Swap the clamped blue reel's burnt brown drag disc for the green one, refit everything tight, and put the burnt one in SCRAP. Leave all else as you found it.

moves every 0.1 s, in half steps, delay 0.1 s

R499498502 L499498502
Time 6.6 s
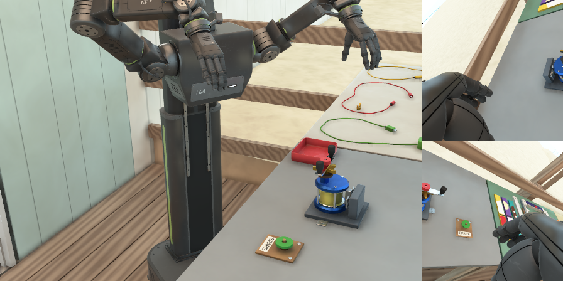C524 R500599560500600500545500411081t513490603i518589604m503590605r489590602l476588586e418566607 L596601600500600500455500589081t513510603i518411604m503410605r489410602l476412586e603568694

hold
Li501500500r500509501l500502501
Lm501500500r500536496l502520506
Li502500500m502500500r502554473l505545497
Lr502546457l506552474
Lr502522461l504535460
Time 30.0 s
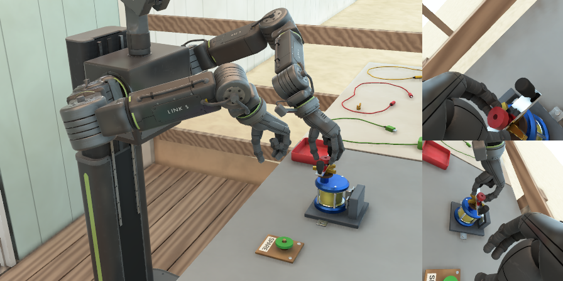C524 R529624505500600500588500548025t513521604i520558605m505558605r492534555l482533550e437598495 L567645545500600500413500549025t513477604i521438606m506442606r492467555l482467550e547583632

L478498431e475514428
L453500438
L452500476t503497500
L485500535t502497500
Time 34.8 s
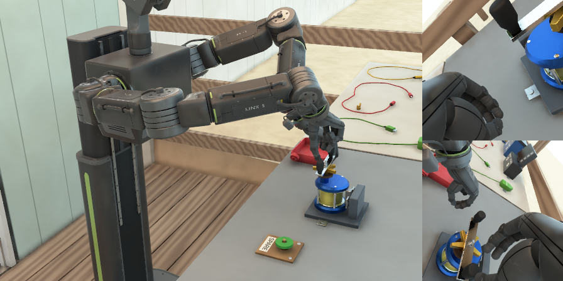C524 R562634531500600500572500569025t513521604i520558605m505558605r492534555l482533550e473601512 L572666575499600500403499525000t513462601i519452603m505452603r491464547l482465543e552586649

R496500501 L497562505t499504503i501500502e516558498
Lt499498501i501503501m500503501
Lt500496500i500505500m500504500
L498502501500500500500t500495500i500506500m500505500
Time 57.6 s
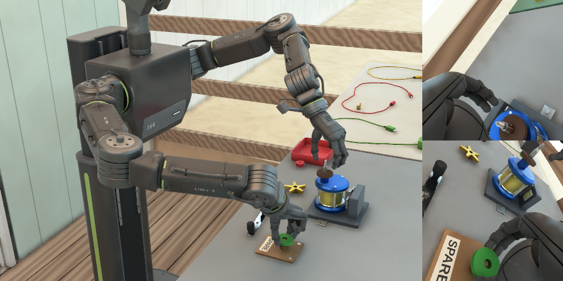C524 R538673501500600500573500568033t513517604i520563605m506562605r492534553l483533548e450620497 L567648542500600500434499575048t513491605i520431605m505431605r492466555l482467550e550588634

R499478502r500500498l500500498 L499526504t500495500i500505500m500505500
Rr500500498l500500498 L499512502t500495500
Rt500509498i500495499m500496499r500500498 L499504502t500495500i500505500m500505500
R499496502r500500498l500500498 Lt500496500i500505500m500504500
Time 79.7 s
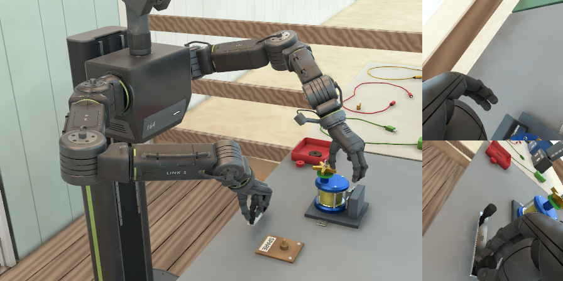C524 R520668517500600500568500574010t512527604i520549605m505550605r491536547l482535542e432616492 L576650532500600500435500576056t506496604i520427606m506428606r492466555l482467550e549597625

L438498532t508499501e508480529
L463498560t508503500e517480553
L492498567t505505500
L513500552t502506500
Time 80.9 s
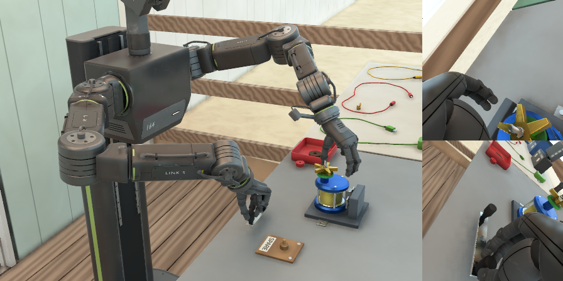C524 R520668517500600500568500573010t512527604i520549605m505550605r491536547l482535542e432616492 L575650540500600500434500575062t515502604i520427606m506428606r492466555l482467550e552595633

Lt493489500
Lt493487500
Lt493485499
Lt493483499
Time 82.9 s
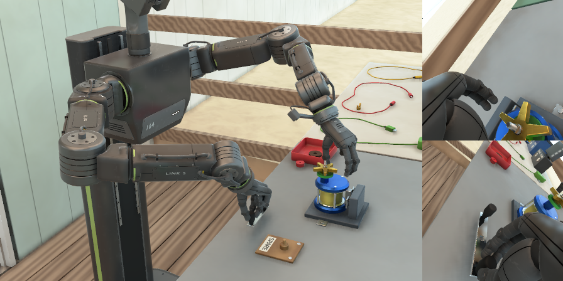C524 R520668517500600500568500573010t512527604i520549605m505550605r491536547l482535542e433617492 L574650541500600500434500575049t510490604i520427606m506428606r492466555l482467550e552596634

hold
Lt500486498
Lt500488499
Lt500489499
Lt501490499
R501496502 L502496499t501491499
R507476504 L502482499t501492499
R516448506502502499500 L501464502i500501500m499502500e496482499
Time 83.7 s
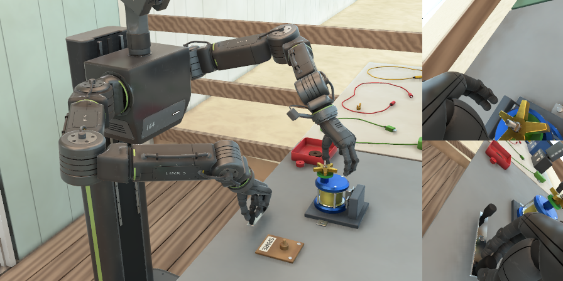C524 R520668517500600500568500573010t512527604i520549605m505550605r491536547l482535542e433616492 L574650541500600500434500575048t511488604i520427606m506428606r492466555l482467550e552595634

R530418512 L497448518500498500500t501497500i500507500m499508500e496470516
R547398518504504499500 L493446540500496500500t502500501i500511500
R563390526504504499500e566458514 L485464577500492500500t501505501
R578390532504504499500e579456521 L479490608500488500500m500505499
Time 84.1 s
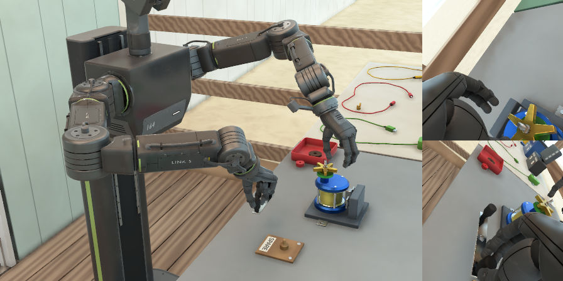C524 R524658518500600501569499573010t512527604i520549605m505550605r491536547l482535542e436613493 L574644543500600500434500575039t512485604i520433606m505434606r492466555l482467550e552591637

R591400536504504499500e592458530 L476516629500486500500t500496499i500500499m500502499
R602410538504504499500e601460540 L475532638501484502500t500499500i500501500m500502500
R611424539503506497500e610464550 L475540638501484502500t500499500i500501500
R615438540503506497500 L474546636501484502500t500495500i500504500m500503500r500500499l500500499
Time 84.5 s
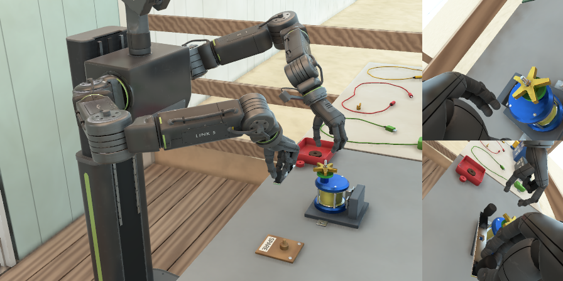C524 R538642523500600504570497571010t512527604i520549605m505550605r491536547l482535542e450606497 L571644561501600499429501570035t512485604i520437605m505438605r492466555l482467550e554589653

R609458540503504497500 L472550635502486501500t500499500i500501500m500501500r500500501l501500500
R597476535503504497500 L471554633502486501500t501493499i500503499m500503499r500500499
R570500526 L473558630502486501500t500499500i500498500m500499500r500500501l500500501
R542516517 L473564626501484502500t500500501
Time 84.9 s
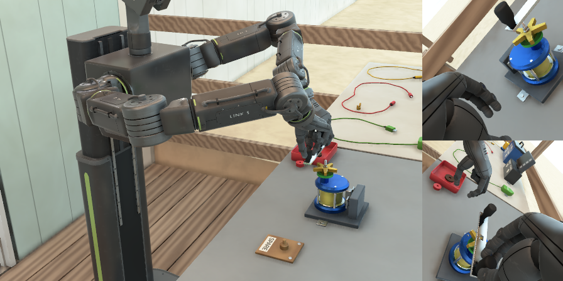C524 R556633529501600506572495569010t512527604i520549605m505550605r491536547l482535542e467602506 L567652582500600500423501564031t513483604i520440605m505439605r492466555l483467550e553593672

R519520507 L475566615500484500500t500502500e475546594
L478570598500486500500t500501500
L482564569502490499500
R498502499 L487558543502494501500
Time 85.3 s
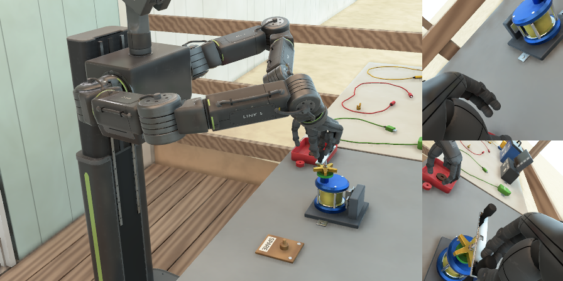C524 R561636532502600506572494569010t512527604i520549605m505550605r491536547l482535542e472603510 L563662601501600499418501557032t513483604i520438605m505439605r492466556l482467550e549600689

L493538521502496501500
hold
hold
hold
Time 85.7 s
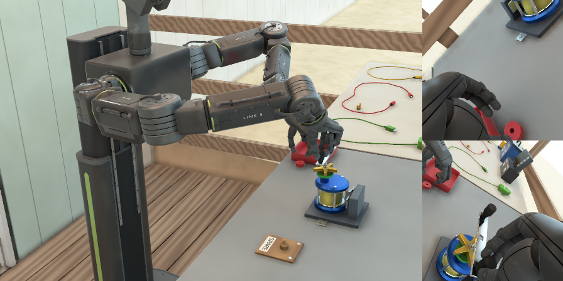C524 R562636531502600506572494569010t512527604i520549605m505550605r491536547l482535542e472604510 L562670606500600500416500555032t513483604i520438605m505438605r492466556l482467550e548604692

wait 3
R496498499
R494498500 L498498499
hold
hold
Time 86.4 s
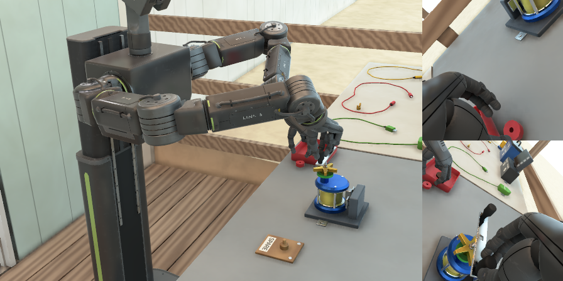C524 R561636531502600506572494569010t512527604i520549605m505550605r491536547l482535542e472604510 L562670606500600500416500555032t513483604i520438605m505438605r492466556l482467550e548604692

hold
R498506499502500501500 L498514501
R497512497 L498530501
R498516499 L497542503
R498512499501500502500 L498544501e507532494
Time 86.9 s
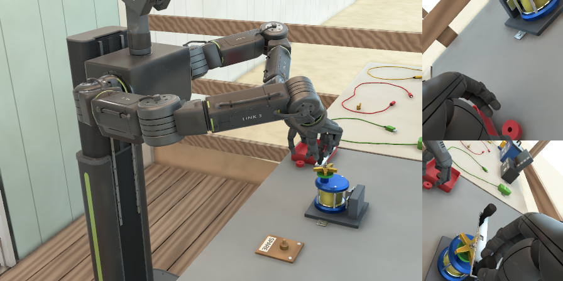C524 R561637531501600507572494569010t512527604i520549605m505550605r491536547l482535542e472604510 L562672606500600500416500555032t513483604i520438605m505438605r492466556l482467550e549605692

R498508499 L499538502e505530495
R496506501 L498528501t500497500i500503500m500503500e505522495
R494504502 Lt500495500i500505500m500505500e503508497
Lt500495500
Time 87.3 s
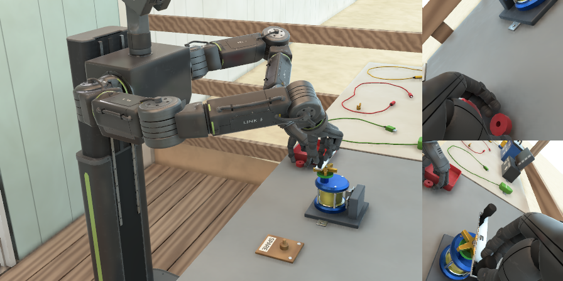C524 R561639531501600507572495569010t512527604i520549605m505550605r491536547l482535542e472605510 L562678606500600500416499555031t513482604i520439605m505439605r492466556l482467550e549609691

R498502499 Lt500496500i500505500m500505500
R499502498 Lt500496500i500505500m500505500
R500502500 Lt500498500i500505500m500505500
R496504501 Li500501500m500501500
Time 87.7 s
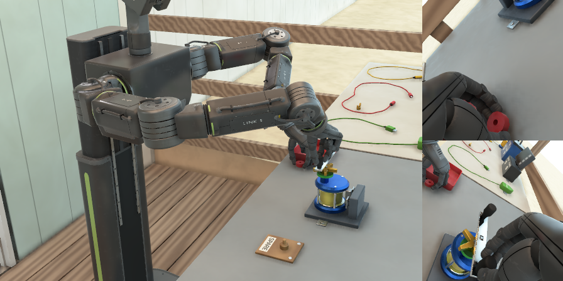C524 R561639531501600507572495569010t512527604i520549605m505550605r491536547l482535542e472606510 L562679606500600500416500555021t513478605i520444605m505444606r492466556l482467550e550609691

R496506501 L498492501t500492498i500502499m500502499r500500499l500500499
R496510501 L496484501t501486496i499504498m500504497r500500497l501500498
R498510501 L498472501t501485496i499506498m500506497
R496510501 L498464501i499507498m500507497l501500498
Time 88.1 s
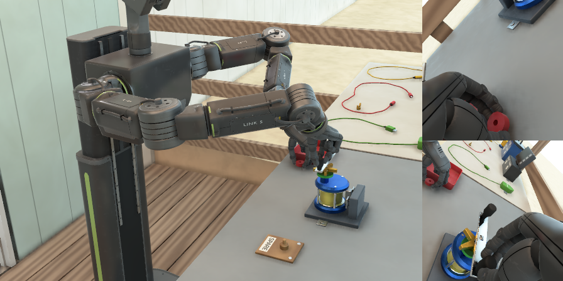C524 R561641531500600507572495569010t512527604i520549605m505550605r491536547l482535542e472606510 L562678606500600500416500555019t513477604i520445605m505445605r492466555l482467550e549609691

R496506501 L498464501r500500498l500500498
R496504501 L498468501r500500498
L496478499r500500498l500500498
hold
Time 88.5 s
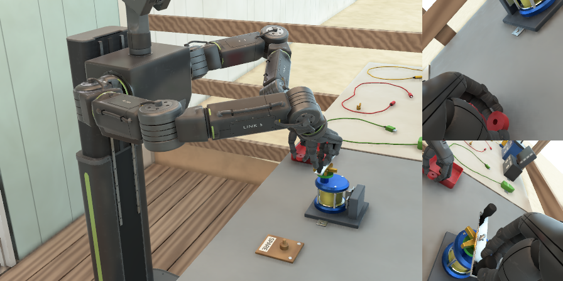C524 R561642531500600507572495569010t512527604i520549605m505550605r491536547l482535542e472607510 L562673606500600500416500555018t513476604i520445605m505445605r492466552l482467547e549607692

R498500501 L498494501r500500498l500499498
L498496501
hold
Lr500499498l500499498
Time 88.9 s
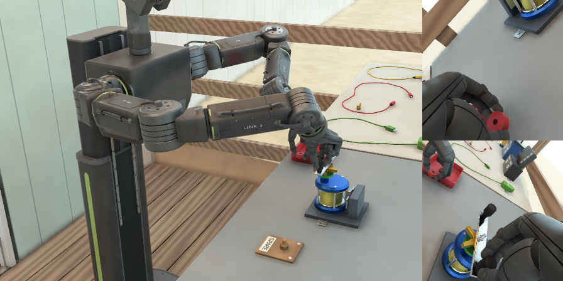C524 R561642531500600507572495569010t512527604i520549605m505550605r491536547l482535542e472607510 L562672606500600500416500555018t513476604i520445605m505445605r492467550l482466545e548607693

Rt500506499i500496499m500497499 L497486490499498498500
Rt500501500i500499500m500499500 L499466475499494498500
Rt500499500i500501500m500501500 L501442452499490498500
Rt500499500i499502500m500502500 L502420433500488500500r500499499e523448429
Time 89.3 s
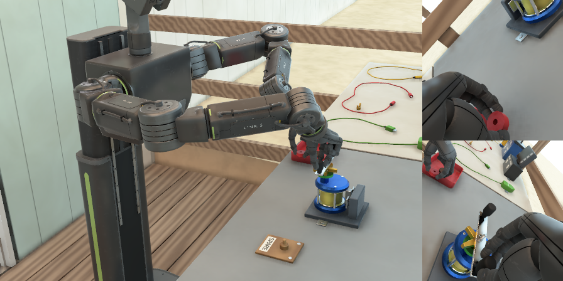C524 R561642531500600507572495569012t512526605i520549606m505551605r491536547l482535542e472607510 L562669605500600500415500553018t513476604i520445605m505445605r492466548l482465543e549606691

Rt500498500i499503500m500503500 L503408416500484500500e524434410
Rt500497500i500503500m500503500 L503402408500484500500e516416396
R496490499t501493500i500509500m500507500r500499503l500499503 L503402399500482500500e505404386
R496476499t501495500e503484503 L502404396500482500500e488390379
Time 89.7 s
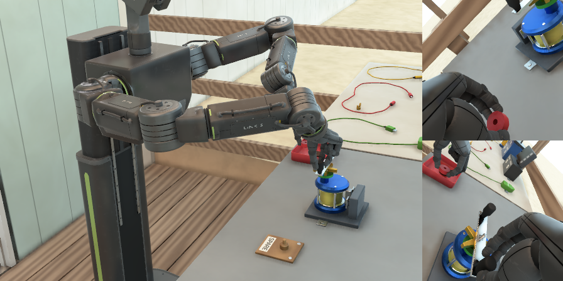C524 R561642531501600507572495569018t512523605i519553606m505554605r491536547l482535542e472607510 L563655592500600500411500546018t513476604i520445605m505445605r492465547l482465543e553597679

R490454494500502500500t501498500i500505500m500503500r500498506l501498505 L502408391499482498500e477396376
R480436487498506501500t500495500i500506500m500506500r500499503l500499503 L504414389499482498500e468406374
R456432471498510501500t500490500i500511500m500511500 L505424384499482498500e461424372
R432442451496516501500t500489500m500511500r500500502l500500501 L505432378498482499500e460446368
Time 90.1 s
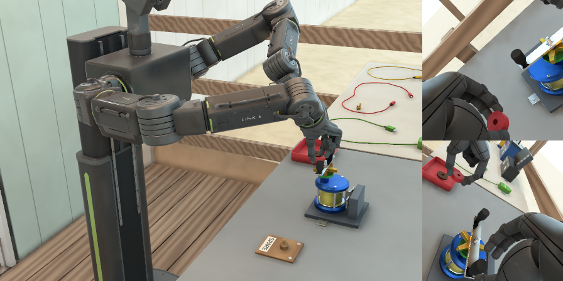C524 R560635530501600507574495568031t512518605i519561606m505561606r491534552l482533547e471604509 L565641574500600501407500537018t513476604i520445605m505445605r492465547l482465543e550581660

R411456434496520501500r500499502l501500501 L503446372498482499500e452460362
R397466423494522502500r500500502 L504462368498484499500e454482359
R393474422494522502500r500500502l501500501 L504486376498484499500e458506366
R395476422494522502500l500500501 L503514395498486499500
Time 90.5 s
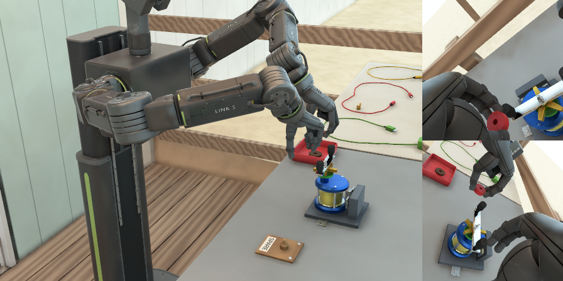C524 R547628519501600504580497559049t512508605i519570606m505570606r491533554l482533548e458599502 L566633554500600500404500528018t513476604i520445605m505445605r492465547l482465543e543572638

R403478428494520502500l500500502 L504534426498488499500
R414478437494518502500 L503544460
R436482456 L504540484
R462488475497508503500
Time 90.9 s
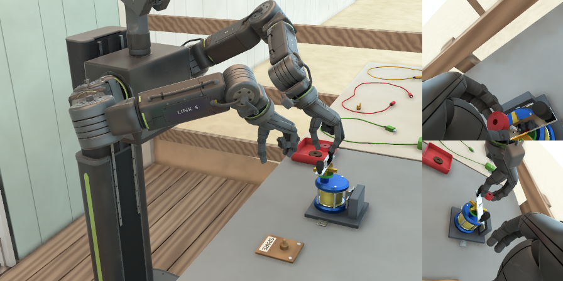C524 R531625507501600501586499550050t512508605i519570606m505570606r491534555l482533550e441598496 L566637542500600500402500522018t513476604i520445605m505445605r492465547l482465543e539577623

L501512502500500500500
hold
R499498502500500500500
R499498502
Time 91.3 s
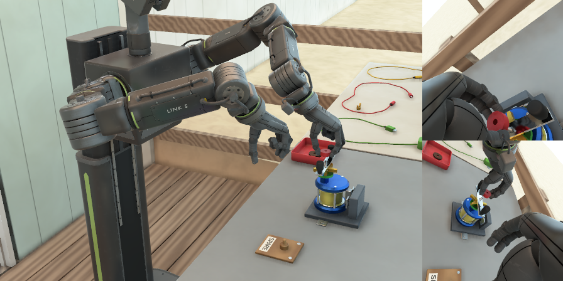C524 R528624505500600500588500548050t512508605i519570606m505570606r491534555l482533550e437598495 L567640541500600500402500521018t513476604i520445605m505445605r492465547l482465543e539578621

hold
hold
R500498506 L500498506
L500498508
R502498506
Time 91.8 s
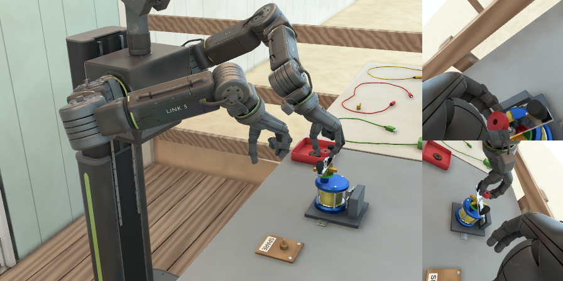C524 R528624505500600500588500548050t512508605i519570606m505570606r491534555l482533550e437598495 L566640541500600500402500521018t513476604i520445605m505445605r492465547l482465543e540579621

hold
hold
Lt502487496i498507498r499499499
hold
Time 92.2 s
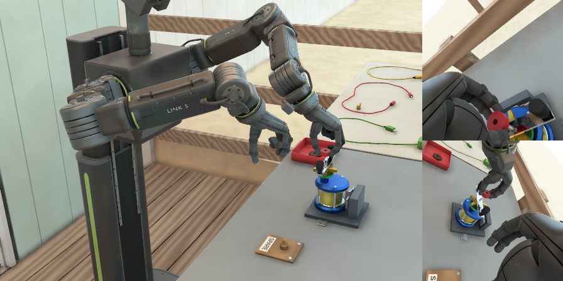C524 R528624505500600500588500548050t512508605i519570606m505570606r491534555l482533550e437598495 L567640542500600500402500521018t513476604i520445605m505445605r492465547l482465543e540578622

L501500502
L501506502
L501514502
L501520504
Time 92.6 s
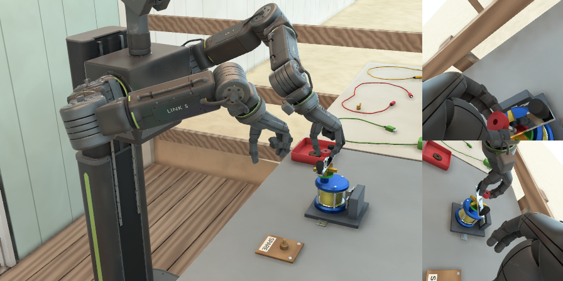C524 R528624505500600500588500548050t512508605i519570606m505570606r491534555l482533550e437598495 L567640542500600500402500521018t514476604i519445605m505445605r491464547l482465543e540579622

L501522504
L499518504
L499514502
L499508502500506500500
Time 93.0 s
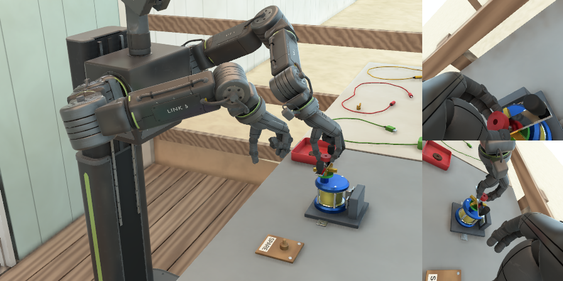C524 R528624505500600500588500548050t512508605i519570606m505570606r491534555l482533550e437598495 L567644542500600500402500521018t514476604i519445605m505445605r491464547l482465543e540580621

L499504502500514500500
L499500502500522500500
L499500502500526500500t500487496m500507498
L499498502500528500500e521516521
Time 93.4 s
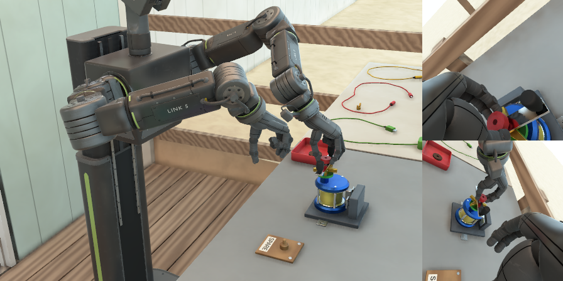C524 R529624505500600500588500548050t512508605i519570606m505570606r491534555l482533550e437598495 L567645542500600500404500529018t514476604i519445605m505445605r491464547l482465543e541581622

L499498502500528500500
L499498502498526501500t498491498i500505499m500505499
L499498502498526501500
L499498502498520501500
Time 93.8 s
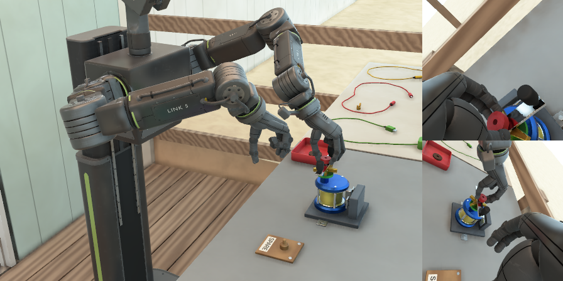C524 R528624505500600500588500548050t512508605i519570606m505570606r491534555l482533550e437598495 L567645542500600500410500543019t514476604i519445605m505445606r491464547l482465543e544582626

L499498502500512500500
hold
hold
hold
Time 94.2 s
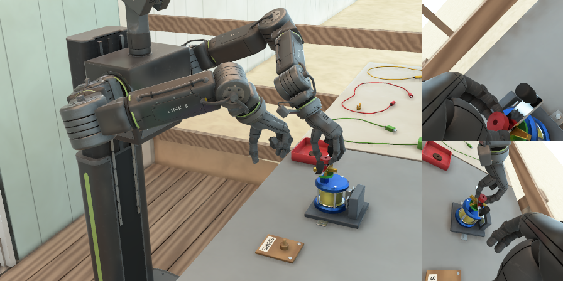C524 R528624505500600500588500548050t512508605i519570606m505570606r491534555l482533550e437598495 L567645542500600500413500549019t513477604i520446605m505445606r491464547l482465543e545583628

Lt500492498
L498500501t500497499i500502499m500502499
L496498480t500501500i500499500m500499500
L497498468t500501500
L514498498i500498500m500499500
L531500543
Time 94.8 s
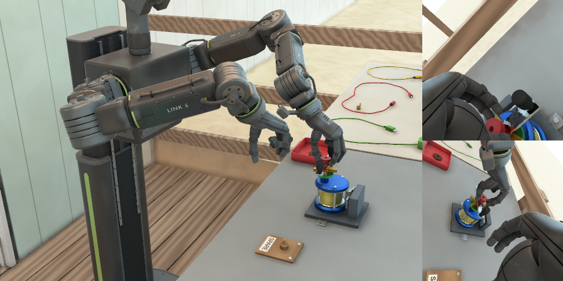C524 R528624505500600500588500548050t512508605i519570606m505570606r491534555l482533550e437598495 L567644539500600500413500549022t512480605i520445605m505444606r491464547l482465543e545584626

L521500567i500499500
L497498557e510484543
L468500503t495494499
L450498450t499498500m500499500r500501503l500500501
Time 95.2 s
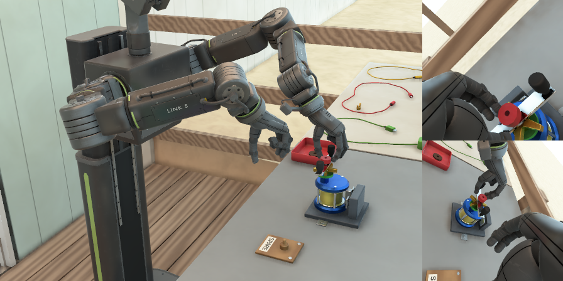C524 R529624505500600500588500548050t512508605i519570606m505570606r491534555l482533550e437598495 L569645546500600500413500549023t513479605i520444605m505444606r491464547l482465543e547583632

L468498430
L495500447
L528500504m501503499l500500501
L546498558r500501503l501502503e522500548
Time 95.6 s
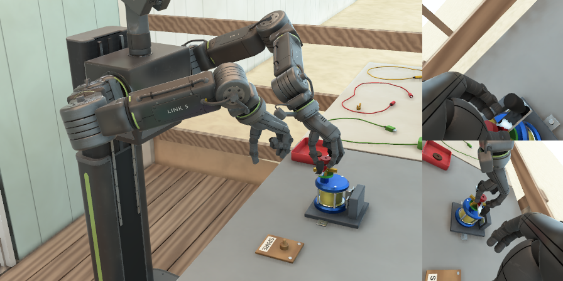C524 R528624505500600500588500548050t512508605i519570606m505570606r491534555l482533550e437598495 L565645537500600501413500549022t513478605i520443605m505442606r491465549l481465544e544584625

L530498575r500501504e522488562
L500498558r500501504l500501502
L467500501t495495499r500500502l500500501
R498500501 L449500446t499498499r500500502l500500501
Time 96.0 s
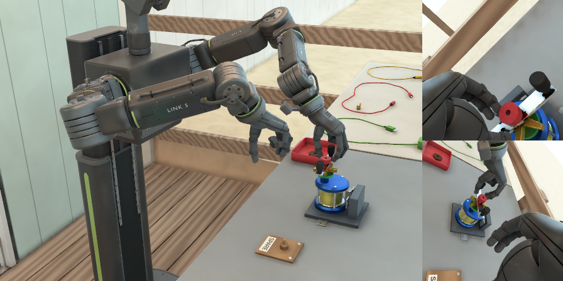C524 R529624506500600500588500548050t512508605i519570606m505570606r491534555l482533550e437598495 L569645546500600500413500549023t513479605i520444605m505443606r491466553l482467547e547583632

L468500430m500501500
L495500447l500500501
L528498504i500502500m500504499l500500501e505508503
L546498558l501500501e520496548
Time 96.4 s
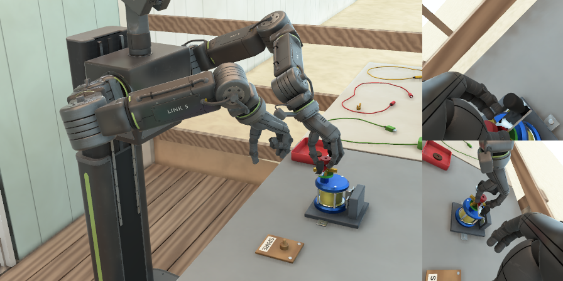C524 R528624505500600500588500548050t512508605i519570606m505570606r491534555l482533550e437598495 L565645537500600500413500549021t512477604i520443605m505443606r491466555l482467548e544584625

L530498575l501500501
L500500558t496499500l501500501
L467500501t495495500l500500501
L450500448t499498500
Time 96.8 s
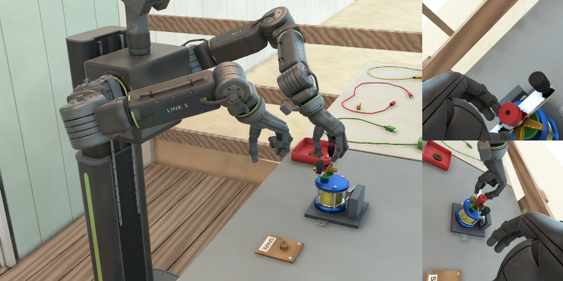C524 R529624506500600500588500548050t512508605i519570606m505570606r491534555l482533550e437598495 L569645546500600500413500549022t513478604i520444605m505444605r491466555l482467549e547583632

L468498430
L495500447
L528500504t500501500e504508501
L546498558
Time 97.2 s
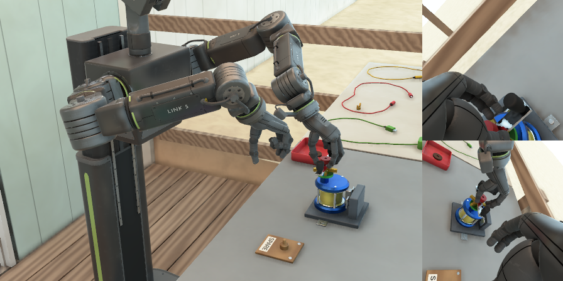C524 R528624505500600500588500548050t512508605i519570606m505570606r491534555l482533550e437598495 L565645537500600500413500549021t512477604i520444606m505443605r491466555l482467550e544584625

L530498575
L500500558
L467500501t496495499
L450500448
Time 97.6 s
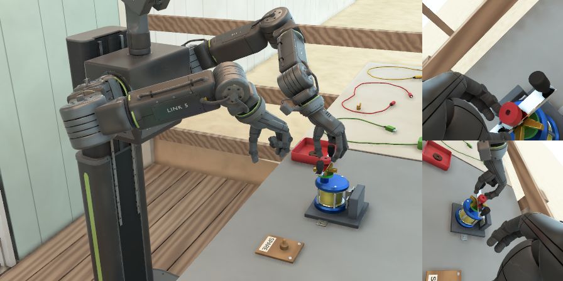C524 R529624506500600500588500548050t512508605i519570606m505570606r491534555l482533550e437598495 L569645546500600500413500549023t513479605i520444605m505444605r491466555l482467550e547583632

L468498430t500499500
L495500447
L528500503e504508501
L547498557e520496548
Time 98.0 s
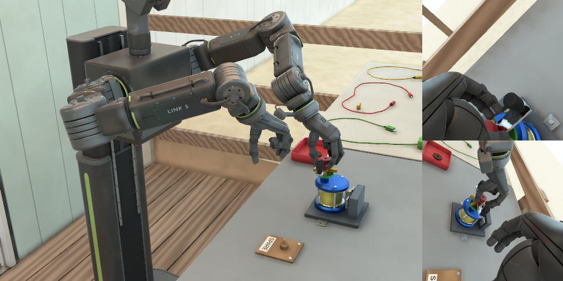C524 R528624505500600500588500548050t512508605i519570606m505570606r491534555l482533550e437598495 L565645537500600500413500549022t512478605i520444606m505443605r491466555l482467550e544584625

L530498575
L500500558
L467500501t495495499
L450500448t499498500
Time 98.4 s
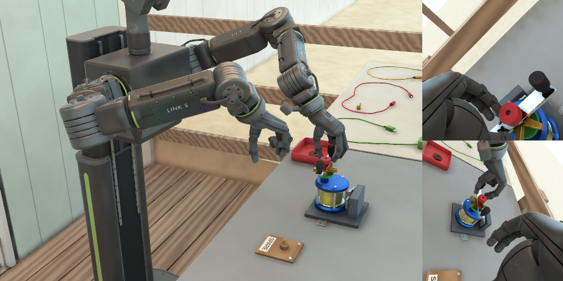C524 R529624506500600500588500548050t512508605i519570606m505570606r491534555l482533550e437598495 L569645546500600500413500549022t513479605i520444605m505444605r491466555l482467550e547583632

L468498430
L495500447
L528500504e504508501
L546498558
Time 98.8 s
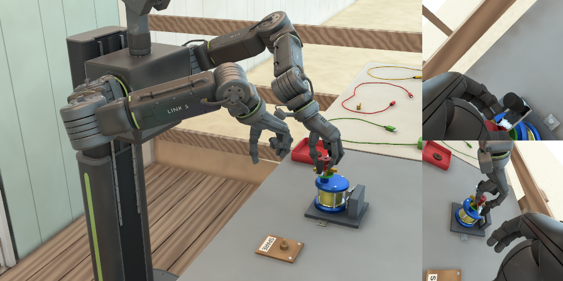C524 R528624505500600500588500548050t512508605i519570606m505570606r491534555l482533550e437598495 L565645537500600500413500549021t512477605i520444606m505443605r491466555l482467550e544584625

L530498575
L500500558t496499499
L467500501t495495499
L449500446t499499499
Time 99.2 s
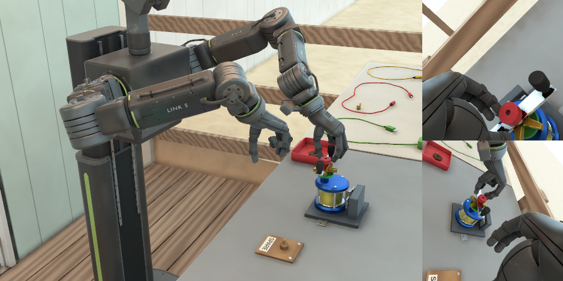C524 R529624506500600500588500548050t512508605i519570606m505570606r491534555l482533550e437598495 L569645546500600500413500549022t513478605i520444605m505444605r491466555l482467550e547583632

L468498430
L495500447e483516447
L528500504e502506501
L546498558
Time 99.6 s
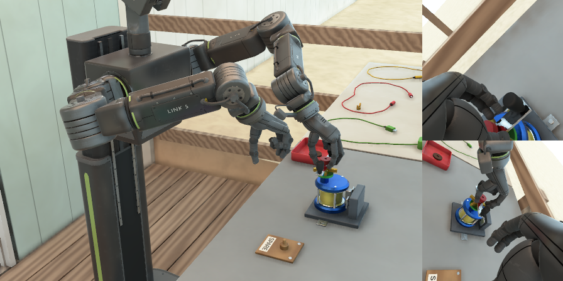C524 R528624505500600500588500548050t512508605i519570606m505570606r491534555l482533550e437598495 L565645537500600500413500549022t512478604i520444606m505443605r491466555l482467550e544584625

L530498575
L500498558
L466500499t496495500
L450500450t499498500
